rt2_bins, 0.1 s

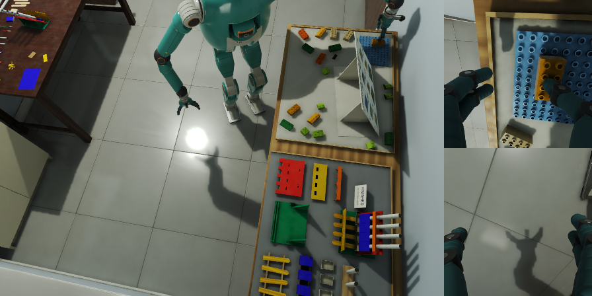R 73 -418 340, 0 -1 -100, 1 100 -1, 126, tips 0 -75 146, 12 74 147, -12 74 147. L 325 708 836, -8 6 -99, 86 -50 -10, 63, tips 0 40 145, 12 -40 147, -12 -40 146. Base. Camera 1325 -385 2304, -41 4 -91, 32 94 -10

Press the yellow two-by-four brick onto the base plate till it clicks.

0 128 128 128 128 128 128 0 128 128 128 128 128 128 128 128 128 127 128 128 128 128 128 125 128 128 128 128 128 128 128 128 128 128 128 128
